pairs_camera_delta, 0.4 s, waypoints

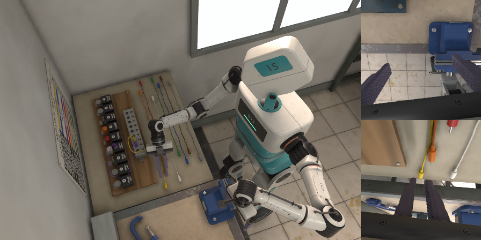R -85 277 1621, 14 96 23, 98 -16 8, 21. L 227 376 1289, 2 53 85, -45 -75 48, 128. Base. Camera 1576, -2 -53 -85

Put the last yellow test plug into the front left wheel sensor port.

R: position x=+7 y=+53 z=+13 rotation rx=+0.0 ry=-0.4 rz=-1.0 | L: position x=+0 y=+0 z=+0 | base forward=+0 left=+0 turn_left=+0.0
